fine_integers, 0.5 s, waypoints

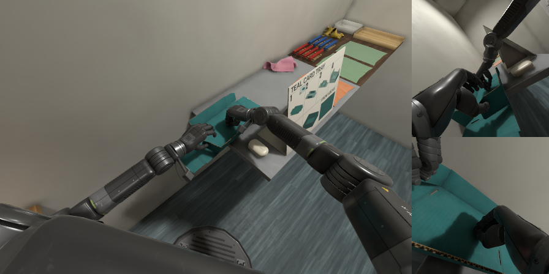R 610 40 816, 15 20 -97, 58 78 25, 0, tips 14 45 120, 23 52 126, 3 49 124, -13 51 122, -27 53 110. L 454 103 872, 57 -35 -74, -63 39 -67, 38, tips 15 -20 125, 21 -73 126, 4 -73 125, -12 -73 122, -28 -75 109. Base. Head 14 52. Camera 71 19 1412, 58 15 -80, 24 -97 0
60988,4014,81580,9587,28811,3628,0,1376,4509,12001,2305,5195,12608,304,4910,12412,-1280,5093,12156,-2743,5332,10963,45369,10285,87239,-12923,23107,-8877,3783,1516,-1993,12463,2117,-7251,12578,400,-7300,12549,-1221,-7317,12161,-2782,-7505,10939,0,0,0,2453,9089

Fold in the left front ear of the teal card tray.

60908,3847,81102,9624,28863,3535,0,1215,4292,12083,2268,5074,12643,252,5172,12599,-1281,5086,12158,-2740,5398,10958,49199,8307,87291,-13657,22446,-8677,3733,1421,-2064,12449,2114,-7256,12576,403,-7305,12545,-1215,-7237,12155,-2772,-7448,10938,8,-7,-5,2456,9088
